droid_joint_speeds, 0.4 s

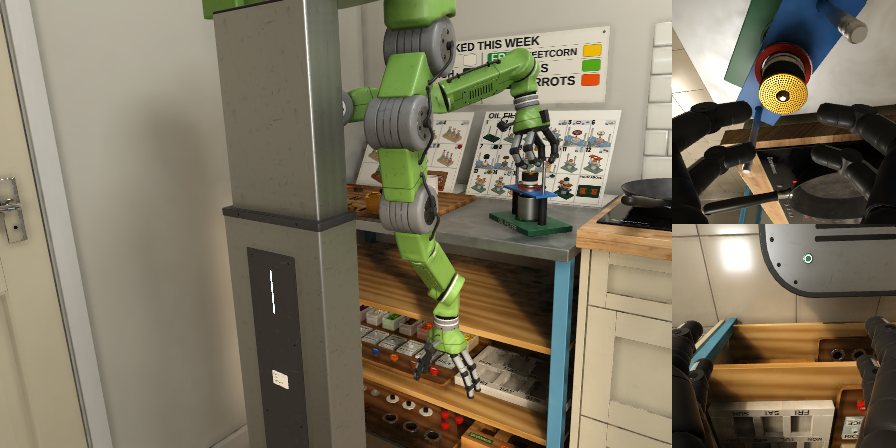R joints -8 -37 36 47 14 -54 -68, 211 -181 514, 0 0 -100, 0 100 0, 126, tips 18 -74 147, 18 74 147, -18 74 147, -18 -74 147. L joints -46 47 35 25 55 -123 -99, 485 -292 1015, -5 -24 -97, 98 -17 -1, 46, tips 18 31 131, 18 -31 131, -18 -30 130, -18 31 130. Torso joints 718. Base. Camera -861 -775 1247, 73 63 -25, 64 -76 -6

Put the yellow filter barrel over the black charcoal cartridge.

[0.00, 0.00, 0.00, 0.00, 0.00, 0.00, 0.01, 0.00, 0.000, 0.000, 0.000, 0.000, 0.000, 0.000, 0.000, 0.000, 0.000, 0.000, 0.000, 0.000, 0.22, -0.37, 0.67, -0.06, 0.31, -0.56, 0.24, 0.60, 0.000, 0.003, 0.003, 0.000, -0.005, 0.003, 0.000, -0.005, 0.002, 0.000, 0.006, 0.003, 0.000, 0.000, 0.000, 0.000]
